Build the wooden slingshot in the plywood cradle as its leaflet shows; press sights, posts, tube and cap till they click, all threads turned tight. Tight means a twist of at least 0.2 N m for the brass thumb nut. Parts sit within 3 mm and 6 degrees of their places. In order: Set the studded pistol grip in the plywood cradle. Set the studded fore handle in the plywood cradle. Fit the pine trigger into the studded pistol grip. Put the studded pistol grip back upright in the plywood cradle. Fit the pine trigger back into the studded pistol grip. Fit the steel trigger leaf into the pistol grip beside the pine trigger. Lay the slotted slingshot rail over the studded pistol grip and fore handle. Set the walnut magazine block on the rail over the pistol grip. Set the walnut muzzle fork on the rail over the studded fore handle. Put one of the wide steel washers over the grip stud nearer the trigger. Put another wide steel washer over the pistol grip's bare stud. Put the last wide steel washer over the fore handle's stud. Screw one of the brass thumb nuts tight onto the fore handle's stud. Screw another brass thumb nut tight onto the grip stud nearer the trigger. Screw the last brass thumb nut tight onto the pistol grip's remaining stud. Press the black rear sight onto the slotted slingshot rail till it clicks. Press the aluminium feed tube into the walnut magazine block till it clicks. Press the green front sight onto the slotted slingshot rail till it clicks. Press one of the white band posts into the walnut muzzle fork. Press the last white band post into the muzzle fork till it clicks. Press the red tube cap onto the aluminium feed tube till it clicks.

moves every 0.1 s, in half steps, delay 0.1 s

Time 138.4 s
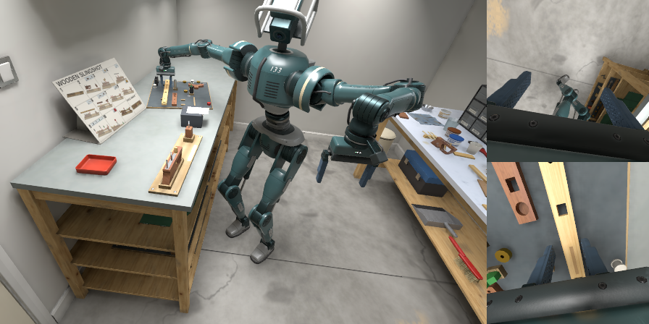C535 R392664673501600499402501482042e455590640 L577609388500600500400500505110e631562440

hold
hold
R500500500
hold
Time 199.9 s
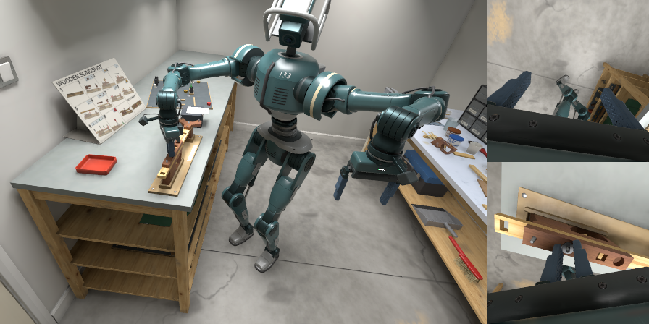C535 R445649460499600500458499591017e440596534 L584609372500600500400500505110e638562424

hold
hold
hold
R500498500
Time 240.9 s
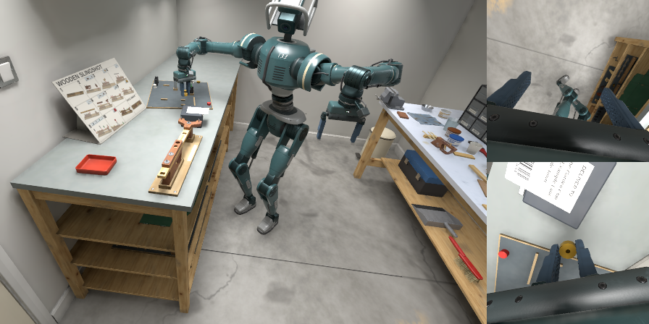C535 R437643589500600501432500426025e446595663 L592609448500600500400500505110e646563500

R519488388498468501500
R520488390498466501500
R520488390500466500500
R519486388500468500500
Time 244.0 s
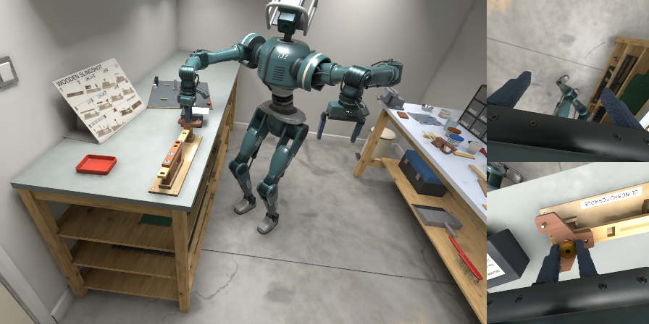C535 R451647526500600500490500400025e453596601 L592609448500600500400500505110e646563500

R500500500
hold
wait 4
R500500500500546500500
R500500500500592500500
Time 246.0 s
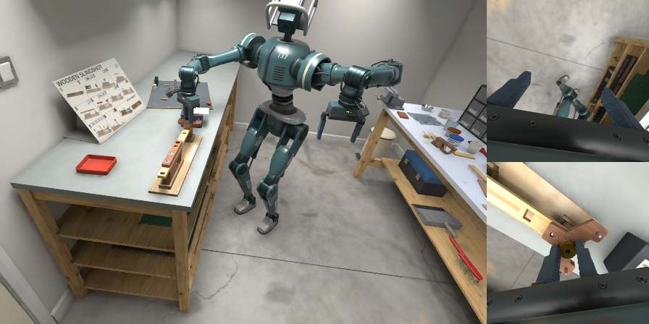C535 R451647526499600500449500586025e455602600 L592609448500600500400500505110e646563500

R500500500499614498500
R500500500499616498500
R500500500499616498500
R500500500499614498500
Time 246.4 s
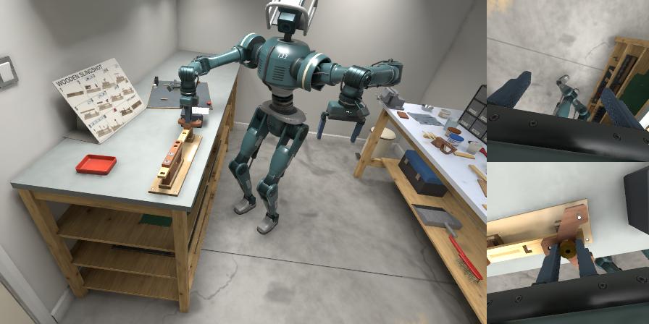C535 R451647526500600500530500595025e456604600 L592609448500600500400500505110e646563500

R500502500499614498500
R499502498500610500500
R499502498500588500500e509516495
R499500498500560500500
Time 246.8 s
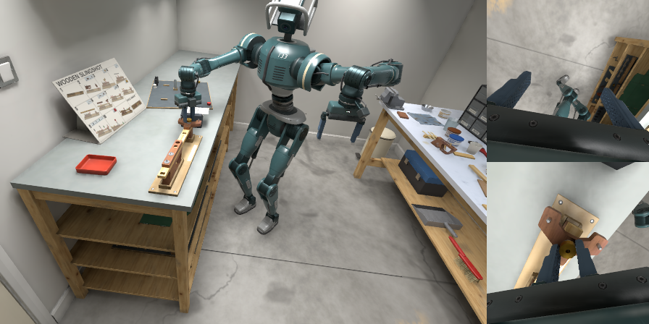C535 R451647526500600500589500545025e457607599 L592609448500600500400500505110e646563500

R500500500500532500500
hold
hold
R498500501500456500510
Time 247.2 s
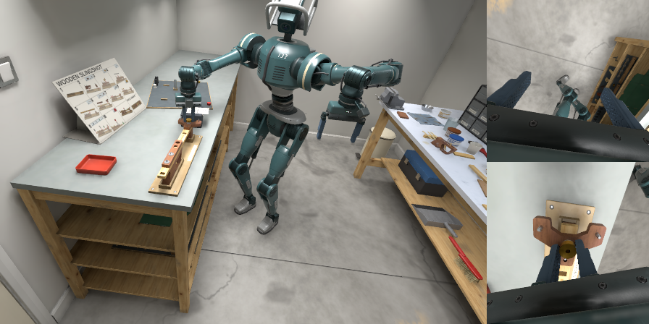C535 R451647526500600500596500526025e458608599 L592609448500600500400500505110e646563500

R498500501500412500500
R500500500498392501500
R500500500498390501500
R500500500500388500500
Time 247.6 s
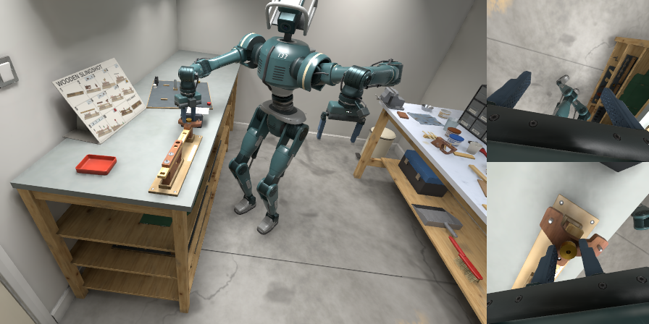C535 R451647526500600500564500577035e456605600 L592609448500600500400500505110e646563500

R500500500500388500500
R501500497498390501500
R500500500498390501500
R500500500500390500500
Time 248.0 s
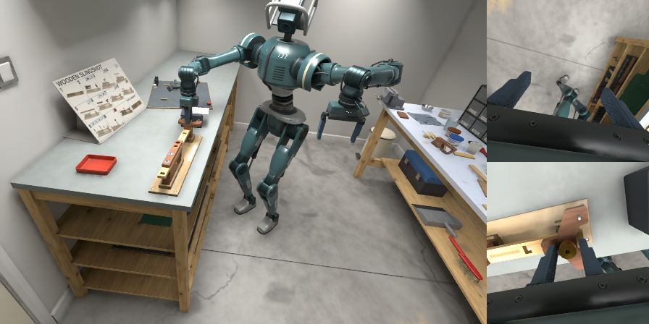C535 R451647526500600500489500599035e455602600 L592609448500600500400500505110e646563500

R500500500500390500500
R502500499500390500500
R500500500498390501500
R500500500498390501500
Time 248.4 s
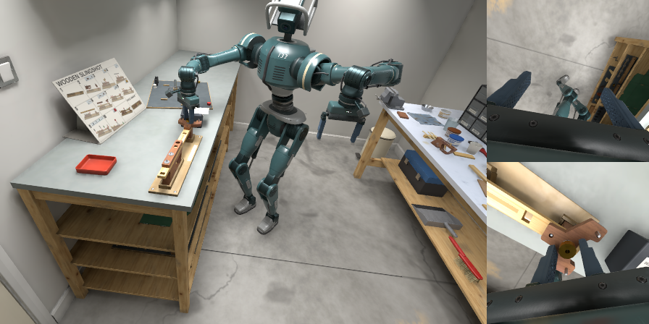C535 R451647526500600500421500561035e454600600 L592609448500600500400500505110e646563500

R500500500498390501500
R500500500500390500500
R500500500500390500500
R500500500498390501500
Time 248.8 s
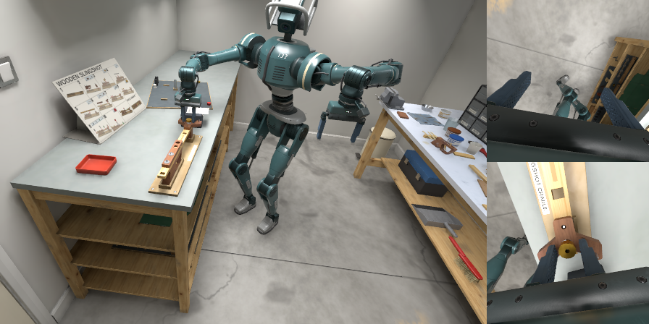C535 R451647526500600500401500485035e454598601 L592609448500600500400500505110e646563500

R500500500498390501500
R500498500500388500500e500496500
R500500500501388502500
R500500500499390503500
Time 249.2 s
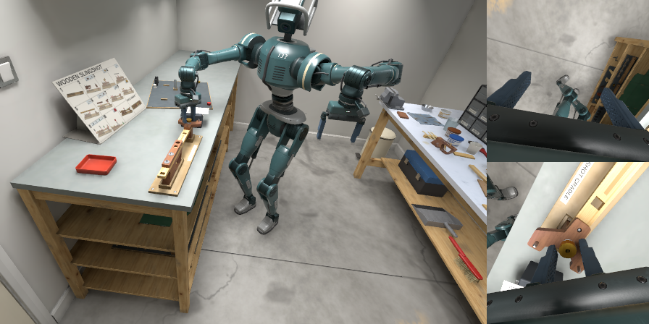C535 R451647526500600500443500418035e454597601 L592609448500600500400500505110e646563500

R500500500498390501500
R500500500500390500500
R500500500500390500500
R500500500500390500500
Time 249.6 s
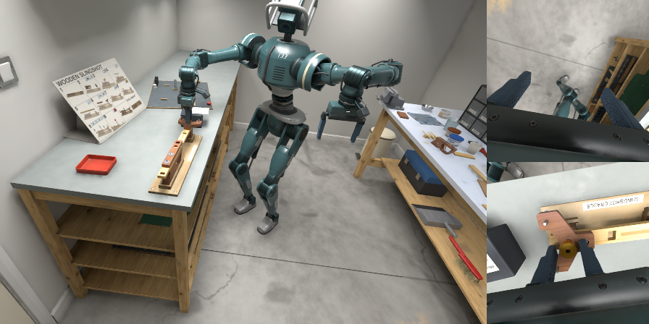C535 R451647526500600500519500402035e453595601 L592609448500600500400500505110e646563500

R500500500500404500479
R500500500500480500500
R500500500500564500500
R500500500500606500500
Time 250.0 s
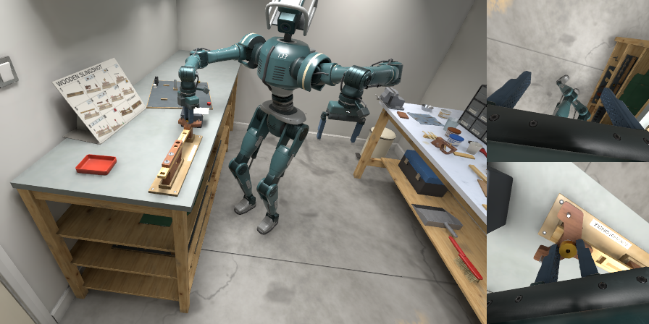C535 R451647526500600500554500416024e453595601 L592609448500600500400500505110e646563500

R500500500502614499500
R500500500502614499500e503512498
R500500500500614500500
R500500500500614500500
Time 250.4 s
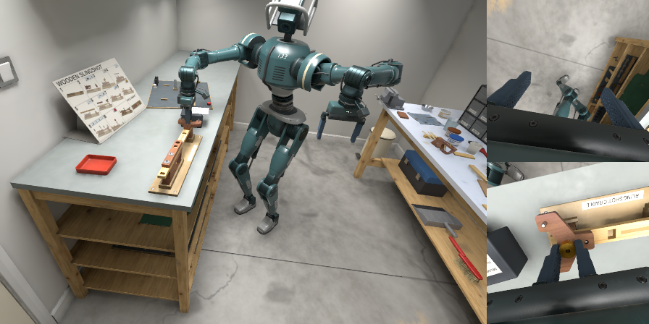C535 R451647526500600500474500403023e453596601 L592609448500600500400500505110e646563500

R500500500500616500500
R500500500500616500500
R500500500499614498500
R500500500499614498500
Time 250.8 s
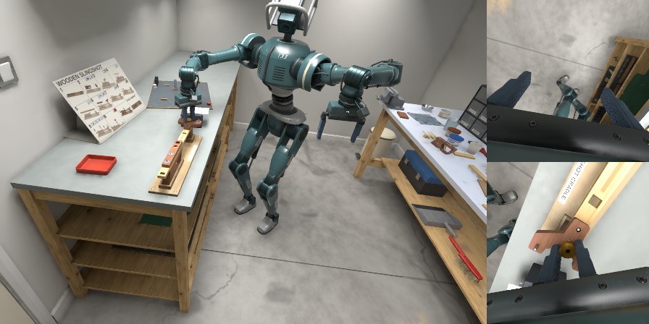C535 R451647526499600500411499454023e454598601 L592609448500600500400500505110e646563500

R500500500501614497500
R500500500502614499500
R500500500500614500500e505518497
R500500500500616500500
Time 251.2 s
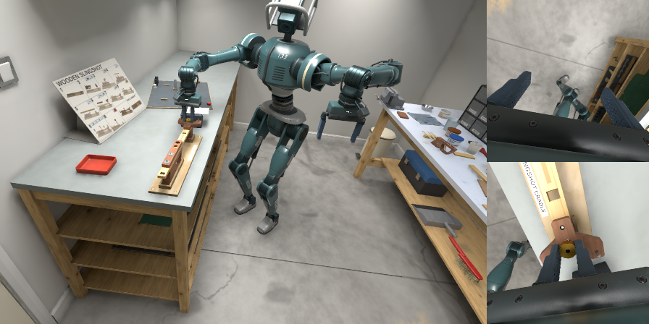C535 R451647526500600500406500535023e454600600 L592609448500600500400500505110e646563500

R500500500500616500500
R500500500500614500500
R500500500500614500500
R500500500499614498500
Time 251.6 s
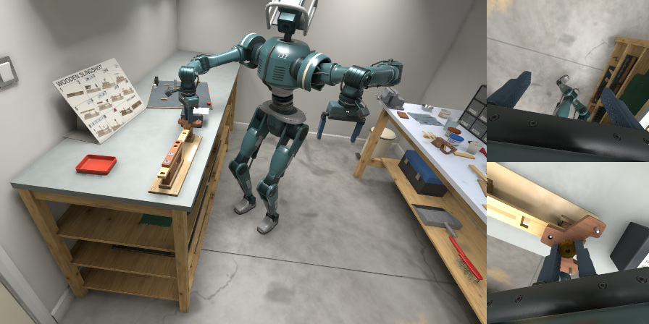C535 R451647526499600500463499593023e455602600 L592609448500600500400500505110e646563500

R500500500499616498500
R500500500500616500500
R499500498500614500500
R499500498500614500500
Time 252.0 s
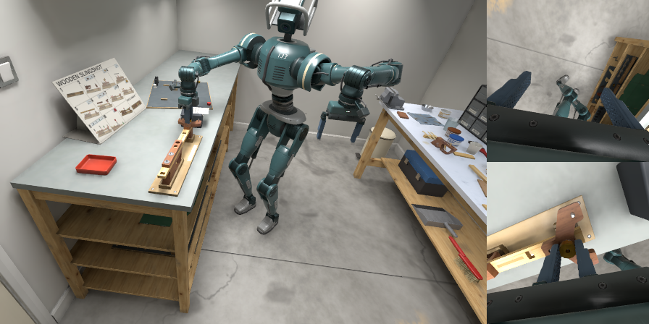C535 R451647526500600500544500590023e456605600 L592609448500600500400500505110e646563500

R497500499500612500500
R498500501500600500500
R498500501500584500500
R500500500500550500500
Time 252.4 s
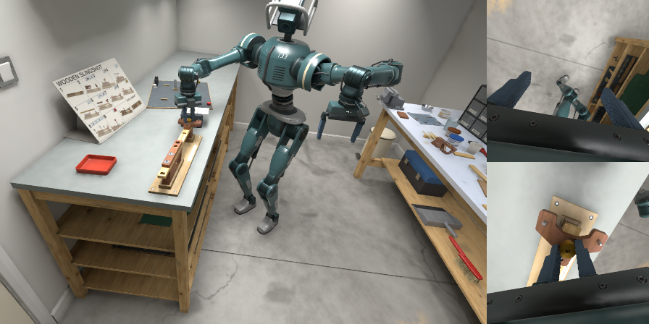C535 R451647526500600500594500534023e457607599 L592609448500600500400500505110e646563500

hold
hold
hold
R500500500498456501512
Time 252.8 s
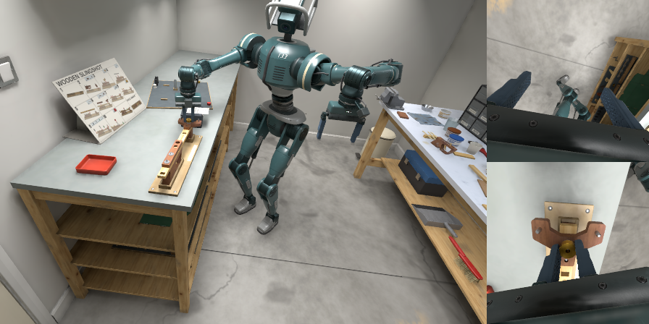C535 R451647526500600500598500520023e457607599 L592609448500600500400500505110e646563500

R500500500498410501500
R498500501498388501500
R499500498500388500500
R500500500501388502500
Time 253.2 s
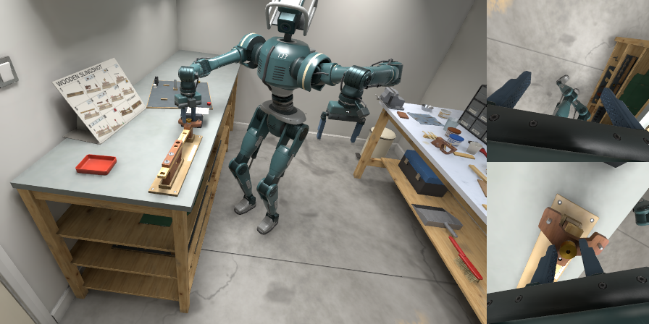C535 R451647526500600500568500574035e456604600 L592609448500600500400500505110e646563500

R502500499499386503500
R500500500498386501500
R500500500500388500500e498496501
R500500500500388500500
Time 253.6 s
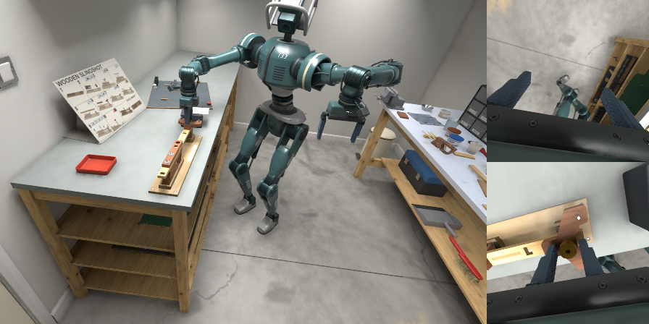C535 R451647526500600500492500600035e455602600 L592609448500600500400500505110e646563500

R500500500500388500500
R500500500498388501500
R500500500498386501500
R500500500500386500500
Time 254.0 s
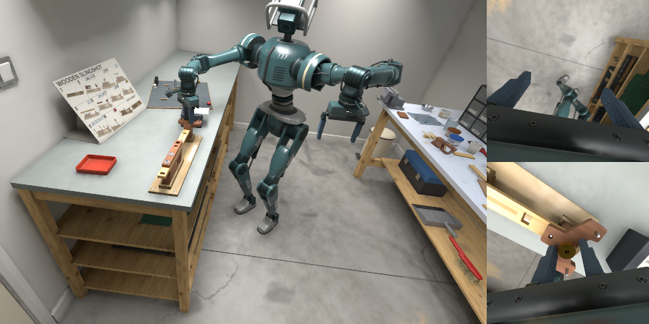C535 R451647526500600500422500562035e454600601 L592609448500600500400500505110e646563500

R500500500500388500500
R500500500500388500500
R500500500498388501500
R500500500498388501500
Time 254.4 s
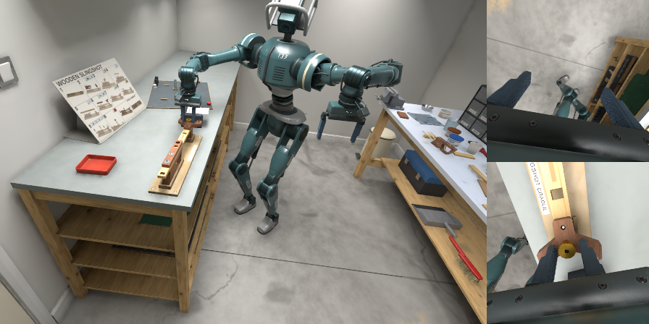C535 R451647526500600500401500485035e454598601 L592609448500600500400500505110e646563500

R500500500500386500500
R500498500500386500500
R500500500498388501500
R500500500498388501500
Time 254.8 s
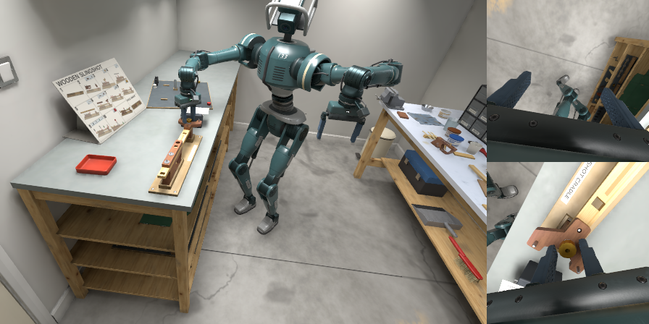C535 R451647526500600500444500417035e453596601 L592609448500600500400500505110e646563500

R500500500500388500500
R500500500501388502500
R500500500501388502500
R500500500500386500500
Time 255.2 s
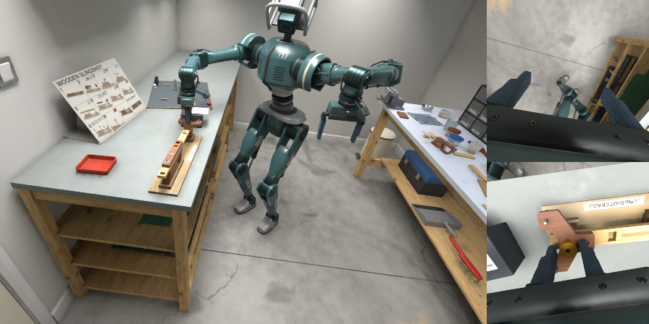C535 R451647526499600500522500403035e453595601 L592609448500600500400500505110e646563500

R500500500500386500500
R500500500498388501500
R500500500498404501479
R500500500500478500500
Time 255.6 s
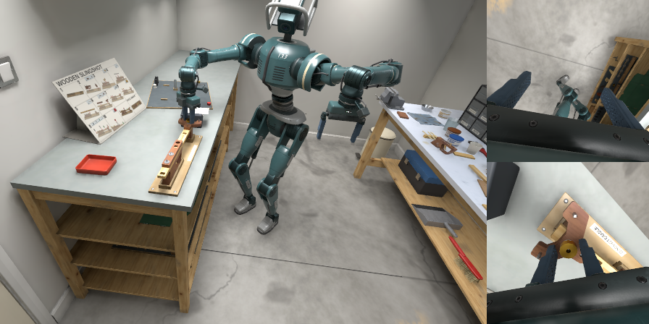C535 R451647526500600500586500449034e453594601 L592609448500600500400500505110e646563500

R500500500502562499500
R500500500502606499500
R500500500500614500500e502512499
R500500500500614500500
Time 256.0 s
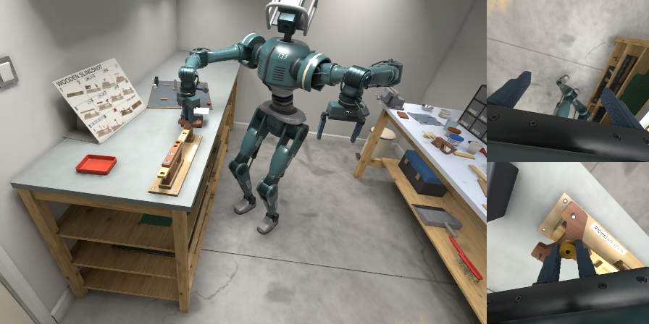C535 R451647526500600500558501418023e453595601 L592609448500600500400500505110e646563500

R500500500499616498500
R500500500499616498500
R500500500500614500500
R500500500500614500500
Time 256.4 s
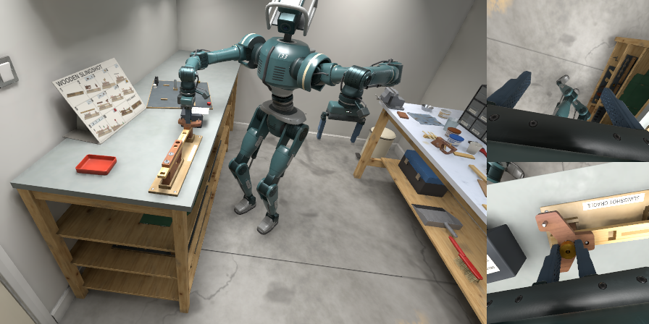C535 R451647526500600500478500403023e453596601 L592609448500600500400500505110e646563500

R500500500499614498500
R500500500499614498500
R500500500500614500500
R500500500500614500500
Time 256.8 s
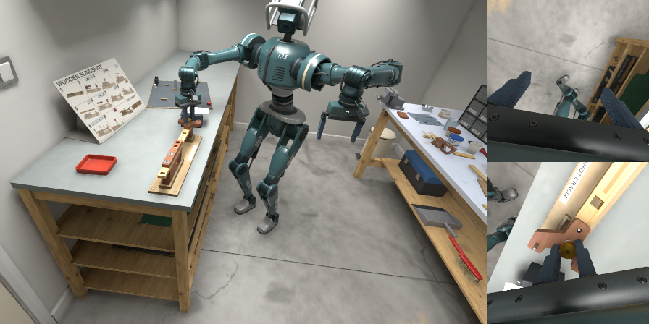C535 R451647526500600500413500451023e454597601 L592609448500600500400500505110e646563500

R500500500500614500500e503514498
R499500498500616500500
R499500498500616500500
R500500500500614500500
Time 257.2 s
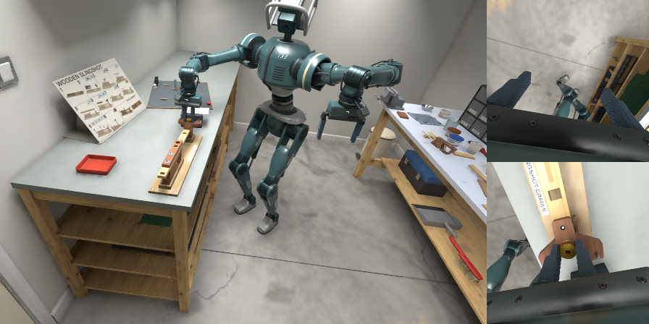C535 R451647526500600500405500532023e454600600 L592609448500600500400500505110e646563500

R498500501500614500500
R498500501500614500500
R500500500500614500500
R500500500500614500500
